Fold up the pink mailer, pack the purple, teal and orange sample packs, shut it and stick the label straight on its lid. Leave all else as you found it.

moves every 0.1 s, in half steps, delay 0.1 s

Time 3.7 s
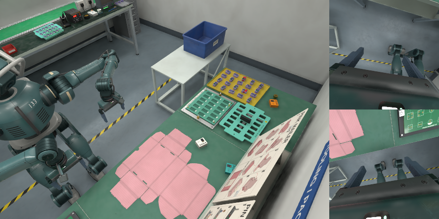C548 R392696338501600500434501425110e323653309 L417707431501600499433500425110e409665505

hold
R500496500 L500496500
R500486500e500486500 L500486500e500486500
R500472500e500470500 L500472500e500470500
R500458500e500458500 L500458500e500458500
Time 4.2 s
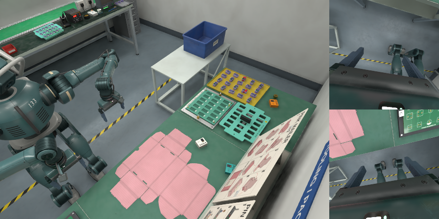C548 R392694338501600500434501425110e323652309 L417705431501600499433500425110e409664505

R500448500e501454502 L500448500e500456500
R500448500e501454502 L500448500e502456499
R500456500e500456500 L500456500e500458500
R500456500e500456500 L500456500e500456500
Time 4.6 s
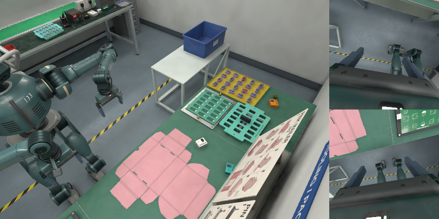C548 R392684338501600500434501425110e323643310 L417695431501600499433500425110e409655504

R500458500e500458500 L500458500e500456500
R500456500e500458500 L500458500e500456500
R500458500e500458500 L500458500e500456500
R500458500e500458500 L500458500e500458500
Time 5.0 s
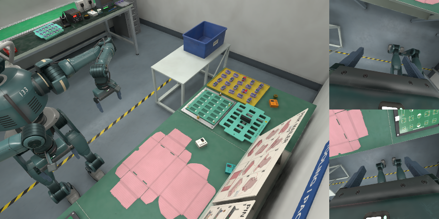C548 R392675338501600500434501425110e323634310 L417686431501600499433500425110e409646505

R500460500e500458500 L500460500e500460500
R500460500e500458500 L500460500e500458500
R500462500e500460500 L500462500e500460500
R500470500e499464498 L500468500e500464500
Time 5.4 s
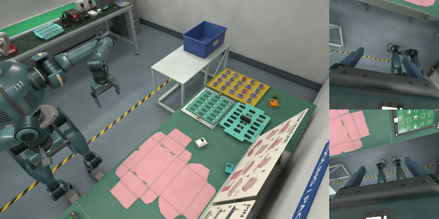C548 R392666338501600500434501425110e323625310 L417677431501600499433500425110e409637505

R500482500e499476498 L500482500e499474503
hold
hold
hold
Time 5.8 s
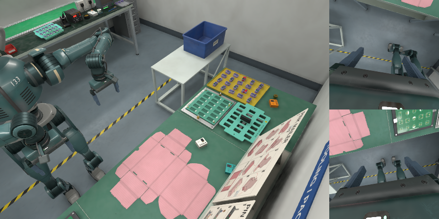C548 R392663338501600500434500425110e323620309 L417674431501600499433500425110e409631505

hold
hold
R500500500 B500501500
B501504498
B501507497
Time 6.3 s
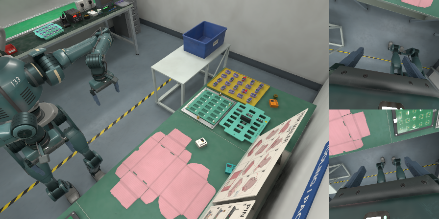C548 R392663338501600500434501425110e323620309 L418674431501600499433500425110e409632505

B502511495
B503515494
B503519492
B504523490
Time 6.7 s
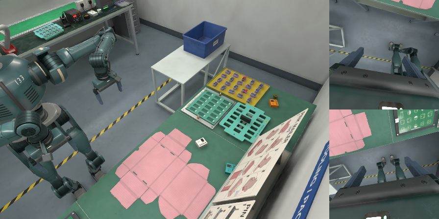C548 R395663340501600500433501426110e325620312 L422674432501600499432500426110e413632506

B504526489
B505528488
B505531487
B506533486
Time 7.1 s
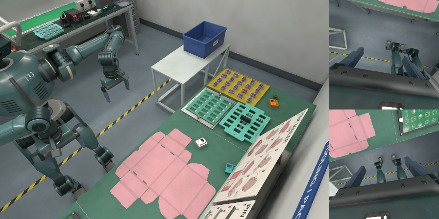C548 R401663344501600500430501428110e330620318 L431674435501600499430500429110e424632509

B506535485
B507537484
B507539484
B507539483
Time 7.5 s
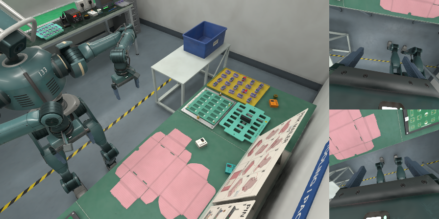C548 R410663349501600500427501432110e337620326 L444674439501600499427500432110e440632513

B507539483
B508540483
B507540483
B507540483
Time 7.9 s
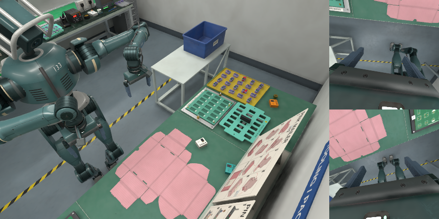C548 R420663354501600500424501435110e346620334 L458674442501600499424500436110e458632516

B507539484
B507537485
B506535485
B506533485
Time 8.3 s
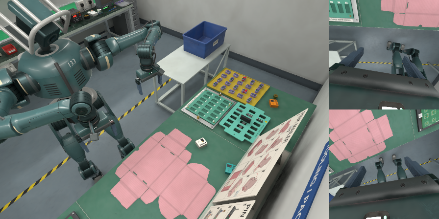C548 R430663358501600500421501439110e355620343 L472674445500600499421500439110e475632519

B506531486
B505529488
B504526489
B504523491
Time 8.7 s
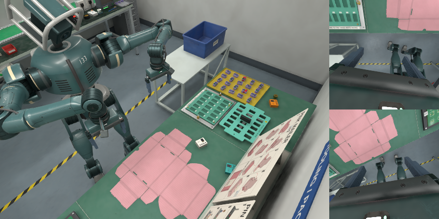C548 R437663362501600500418501442110e363620349 L483674446500600499418500442110e490632520

B503519492
B503516493
B502512495
B502508497
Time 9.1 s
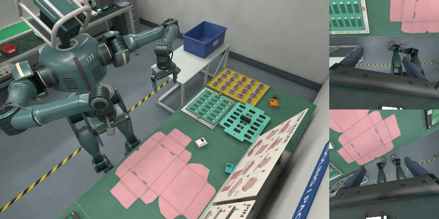C548 R442663364501600500417500444110e368620353 L490674447500600499417500444110e499632521

B501504498
hold
hold
hold
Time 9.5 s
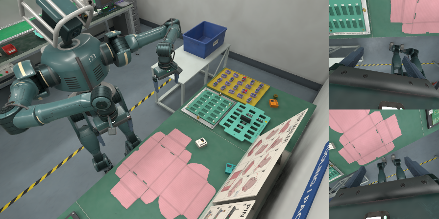C548 R443663364501600500417501444110e369620354 L491674447500600499417500445110e502632521

hold
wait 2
R504500500501502497500
R510502503502506495500
R519502504503512492500
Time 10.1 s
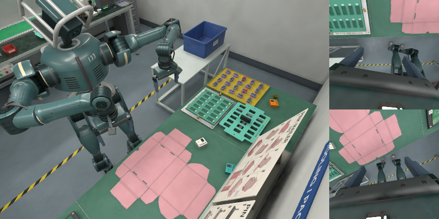C548 R443663364501600500417501445110e369620354 L491674447500600499417500445110e502632521

R526502505504518488500e504514499
R533502507506522483500e505524496
R537500507509526479500e502524495
R545498506513532478500e503524497
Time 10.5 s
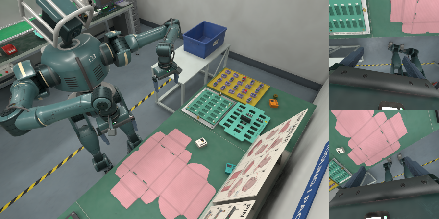C548 R449663365510599503411510455110e370623353 L491674447500600499417500445110e502632521

R552496506516538475500e503528497
R556494506520542473500e503536497
R560490505525546471500e503536497
R563484503531550469500e501538497
